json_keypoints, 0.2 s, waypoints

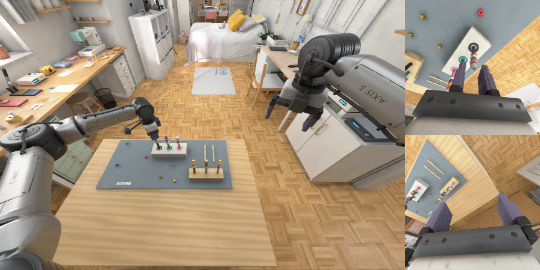R 624 -13 431, 0 0 -100, 0 -100 0, 94. L 491 505 175, 0 0 -100, 50 87 0, 28. Base. Camera 227 41 704, 56 35 -75, 53 -85 0
{"right": {"points": [623.7, -13.2, 550.8, 623.7, 43.9, 430.8, 623.7, -70.1, 430.8]}, "left": {"points": [490.7, 504.9, 295.0, 502.9, 525.2, 175.0, 479.0, 483.9, 175.1]}, "base": [0.0, 0.0, 0.000]}

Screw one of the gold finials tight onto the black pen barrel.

{"right": {"points": [623.7, -13.1, 550.7, 623.8, 43.9, 430.8, 623.7, -70.1, 430.7]}, "left": {"points": [485.0, 483.7, 308.0, 494.4, 505.4, 188.0, 476.2, 461.3, 188.1]}, "base": [0.1, -0.1, 0.000]}
